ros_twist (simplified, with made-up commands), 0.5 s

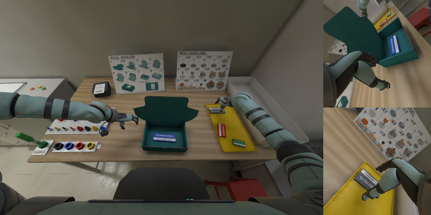R 562 -398 74, 0 1 -100, 100 1 0, 75, tips 13 -6 105, 17 80 107, 3 84 105. L 381 173 140, 3 0 -100, -46 89 -1, 60, tips 13 -3 105, 18 -75 105, 3 -76 106. Base. Head 0 49. Camera 91 0 665, 62 0 -78, 0 -100 0

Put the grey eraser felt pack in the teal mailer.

right_twist: {linear: {x: 0.037, y: -0.041, z: -0.040}, angular: {x: 0.00, y: 0.00, z: 0.00}}
right_gripper: {position: 0.075}
right_thumb: {thumb_x: 0.000, thumb_y: 0.000, thumb_z: 0.000}
right_index: {index_x: 0.000, index_y: 0.000, index_z: 0.000}
right_middle: {middle_x: 0.000, middle_y: 0.000, middle_z: 0.000}
left_twist: {linear: {x: 0.000, y: 0.000, z: 0.000}, angular: {x: 0.00, y: 0.00, z: 0.00}}
left_gripper: {position: 0.060}
left_thumb: {thumb_x: 0.000, thumb_y: 0.000, thumb_z: 0.000}
left_index: {index_x: 0.000, index_y: 0.000, index_z: 0.000}
left_middle: {middle_x: 0.000, middle_y: 0.000, middle_z: 0.000}
cmd_vel: {linear: {x: 0.000, y: 0.000}, angular: {z: 0.000}}
head: {pan: 0.00, tilt: 0.00}
